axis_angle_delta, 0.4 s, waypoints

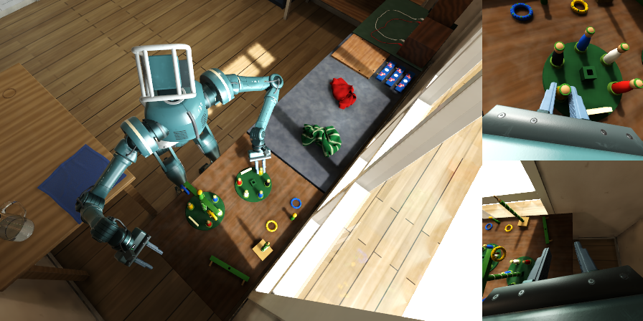R 492 -441 327, 63 20 -75, 31 -95 0, 46. L 425 185 37, 56 -32 -76, -50 -86 0, 24. Base. Camera 735 -302 1322, -30 32 -90, 67 74 4

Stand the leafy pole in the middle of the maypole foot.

right position: 0.0 0.0 0.0; rotation: 0.51 -0.23 -0.83 0.1
left position: 0.0 0.0 -0.1; rotation: 0.83 0.56 0.03 0.6; gripper: 4.6
base: 0.0 0.0 0.0
